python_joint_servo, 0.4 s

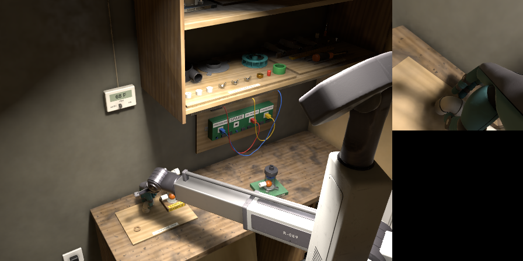R joints -50 83 255 -21 -52 37, 618 615 50, 0 0 -100, 93 37 0, 36, tips 16 22 121, 23 73 123, 6 74 123, -9 31 78, -18 32 70. Torso joints 696. Base. Camera -612 549 1160, 84 -10 -53, -11 -99 0
arm.servo_j([-0.869, 1.456, 0.255, -0.366, -0.901, 0.639])
arm.gripper.move(0.036)
arm.move_thumb(0.016, 0.022, 0.121)
arm.move_index(0.023, 0.073, 0.123)
arm.move_middle(0.006, 0.074, 0.123)
arm.move_ring(-0.009, 0.031, 0.078)
arm.move_little(-0.018, 0.032, 0.070)
torso.move(0.696)
base.move(0.000, 0.000, 0.000)

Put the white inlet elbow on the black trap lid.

arm.gripper.move(0.029)
arm.move_thumb(0.015, 0.026, 0.122)
arm.move_index(0.023, 0.068, 0.123)
arm.move_middle(0.006, 0.069, 0.123)
arm.move_ring(-0.009, 0.031, 0.079)
arm.move_little(-0.017, 0.032, 0.071)
